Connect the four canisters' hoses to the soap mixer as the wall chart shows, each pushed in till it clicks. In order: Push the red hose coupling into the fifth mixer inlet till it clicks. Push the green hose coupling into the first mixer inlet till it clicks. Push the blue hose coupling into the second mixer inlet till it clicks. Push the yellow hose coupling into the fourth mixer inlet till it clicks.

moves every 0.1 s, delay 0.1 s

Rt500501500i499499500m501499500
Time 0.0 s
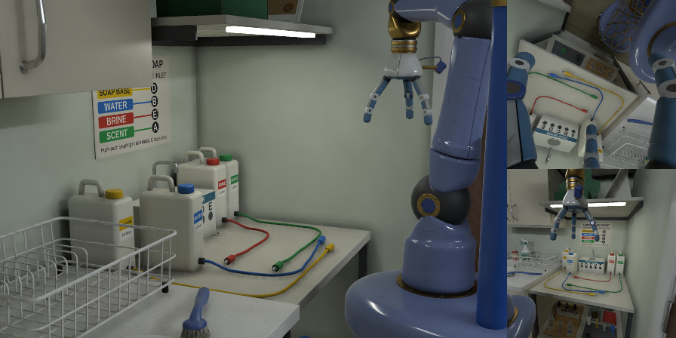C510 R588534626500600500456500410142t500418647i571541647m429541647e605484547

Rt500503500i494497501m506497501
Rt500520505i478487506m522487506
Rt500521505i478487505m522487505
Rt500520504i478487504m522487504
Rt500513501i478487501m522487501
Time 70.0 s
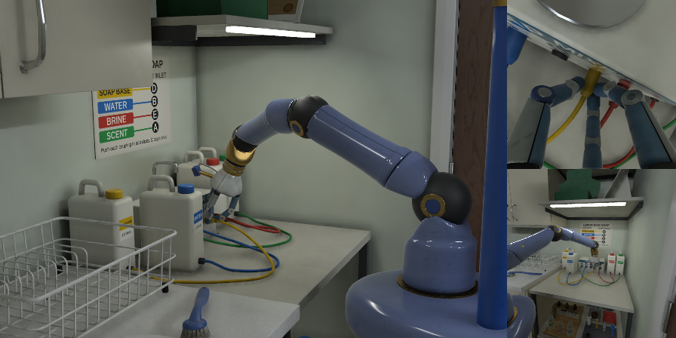C510 R470609679461590518543500590010t500481649i506507647m493507646e532531598

R495499504
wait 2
R498499503t500505498i500497499m501497499
R500499501
R502499501
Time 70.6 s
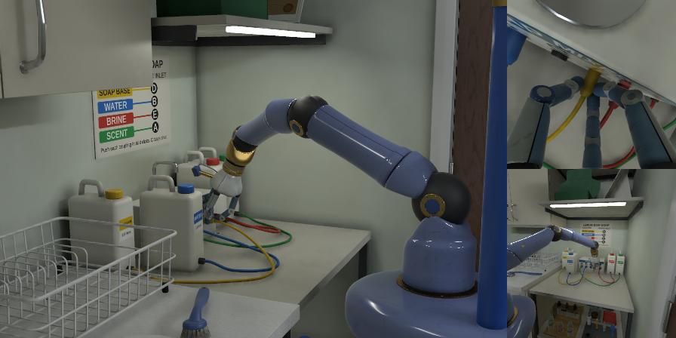C510 R471609679461590519543500590012t500480650i506507647m492508647e532530597

R502499500i499498499m502497499
hold
hold
Rt500497499i502496500m499496500
Ri503496499m499495499
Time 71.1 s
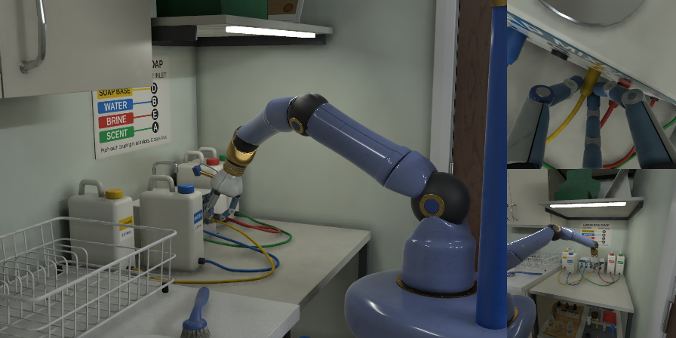C510 R471609679461590519544500590012t500479650i507507647m492508647e532529597

Rt500497499i503496499m499494499
Rt500497499i503496499m499494499
Rt500497499i502497500m500495499
R500500499t500497499i500498501
R500500499t500495500i497499500m501498499
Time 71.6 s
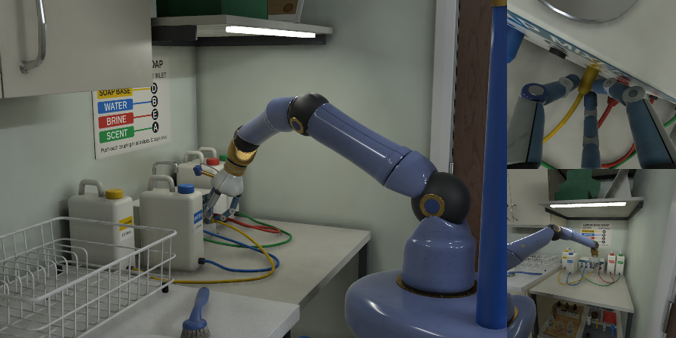C510 R471609679461590520544500590016t500473648i511503646m491503646e532529597

hold
hold
R501491499t500487500i498502499m501503500
R504480498i498503499m501505500e502491494
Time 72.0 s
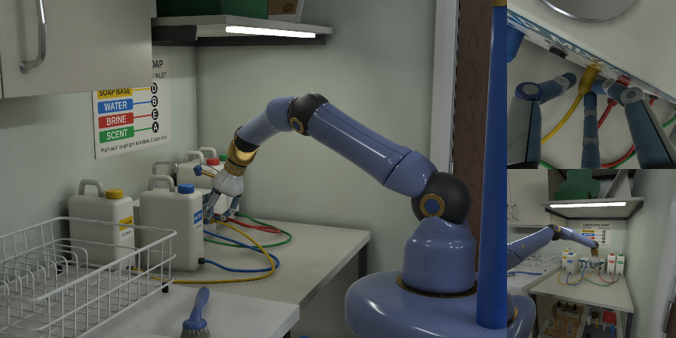C510 R471607679461590519544500590018t500467649i508504646m491503646e533528597

R509469495501500503500i499503500e507478488
R512462491503499507500t500499499i501500500m500501500
R516462480505498511500t500503499m500498501
R518467470506498514500i501499500m500497500
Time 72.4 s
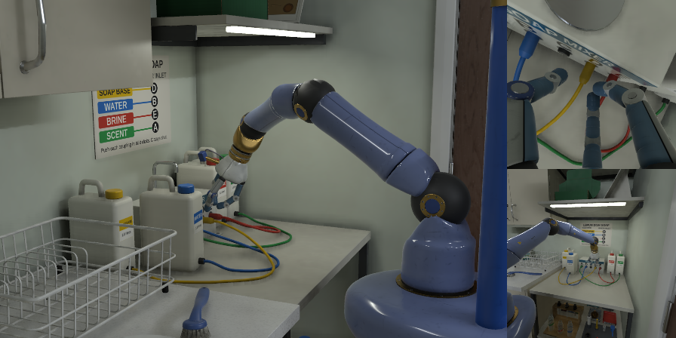C510 R475594676454586522543500590026t500458648i508506646m492507646e539514589

R517472466506498514500t500503499m500498500
R516477468505497511500
R512485476503498507500
R508490485501499503500
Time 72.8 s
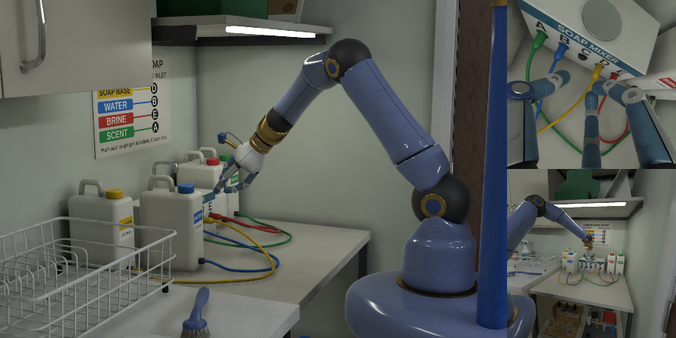C510 R482582662438573528541500591022t500462647i508505646m492505647e555497580

R503495493500500501500
hold
R500500500
hold
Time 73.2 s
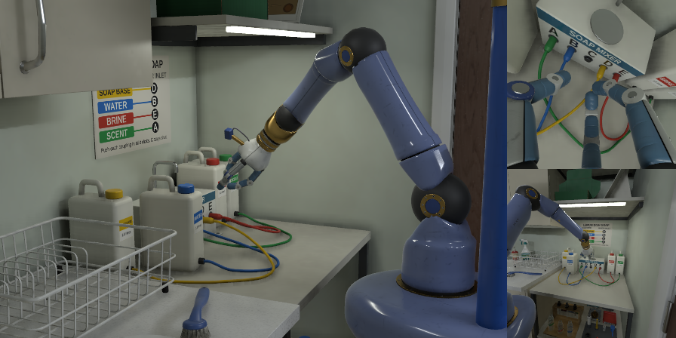C510 R483580659436572528541500591022t500462647i508505646m492505647e557496578

hold
hold
hold
hold
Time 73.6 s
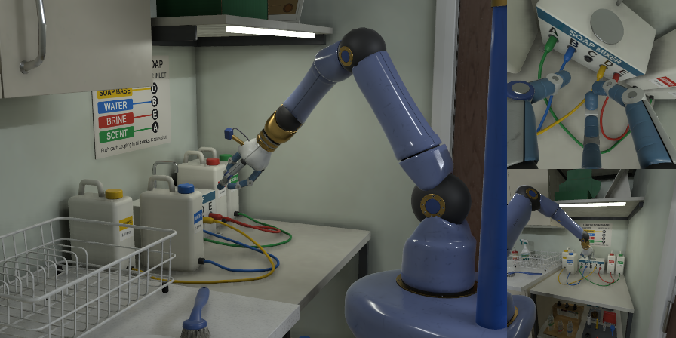C510 R483580660436572528541500591022t500462647i508505646m492505647e557496578

hold
hold
hold
hold
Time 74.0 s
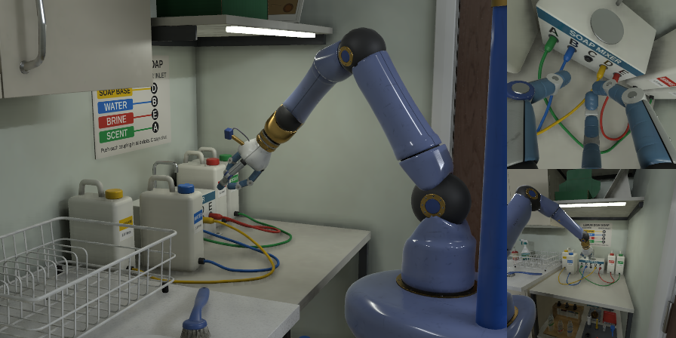C510 R483580660436572528541500591022t500462647i508505646m492505647e557496578

done
